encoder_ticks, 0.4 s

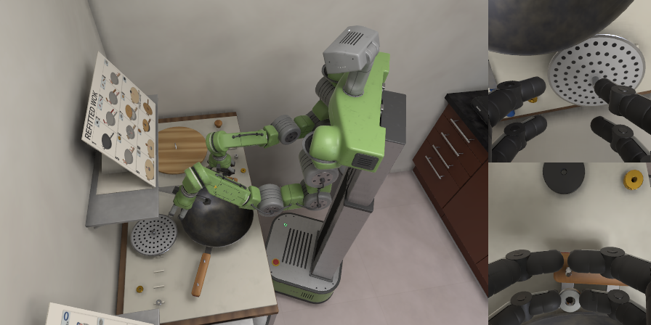R joints -42 11 77 19 50 -149 -92, 468 91 123, 4 -20 -98, -98 -19 0, 2, tips 18 -11 128, 18 7 127, -18 15 130, -18 -15 130. L joints 23 -8 76 64 62 -142 -47, 547 364 197, 39 4 -92, -11 99 0, 39, tips 18 27 147, 18 -28 147, -18 -27 146, -18 27 147. Torso joints 679. Base. Camera 133 952 1327, 16 -61 -78, -96 -29 2
1573,2179,2926,2265,2619,353,1000,2,18,-11,128,18,7,127,-18,15,130,-18,-15,130,2308,1963,2915,2773,2758,431,1509,39,18,27,147,18,-28,147,-18,-27,146,-18,27,147,679,0,0,2048

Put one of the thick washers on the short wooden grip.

1575,2174,2924,2270,2618,356,997,2,18,-11,128,18,7,127,-18,7,126,-18,-7,126,2308,1963,2916,2772,2758,431,1509,39,18,27,147,18,-28,147,-18,-28,146,-18,27,147,679,0,0,2048
